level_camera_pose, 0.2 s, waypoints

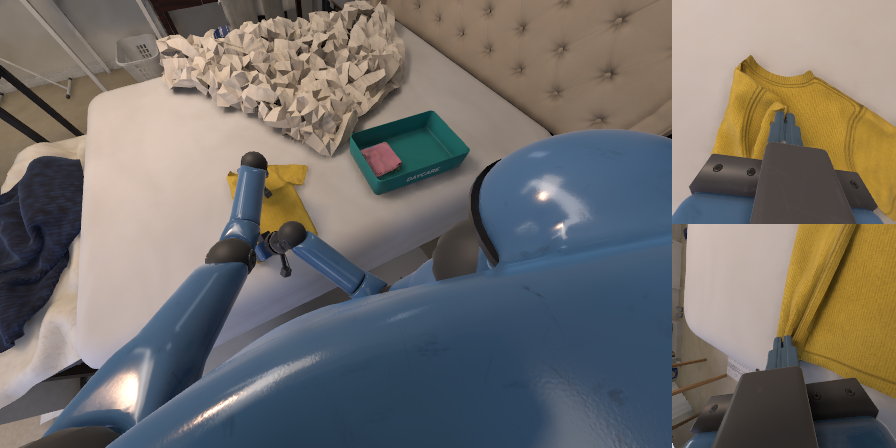R -264 701 264, -67 74 4, 57 47 67, 2. L -330 695 578, -37 82 43, 87 14 48, 3. Base. Camera 735, 0 88 48, 100 0 0
R434675316433574504557547567002 L418674395463582543587514548003 B500500500

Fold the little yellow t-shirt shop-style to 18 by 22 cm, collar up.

R434675316434575505557546568000 L416671394463582543587514548005
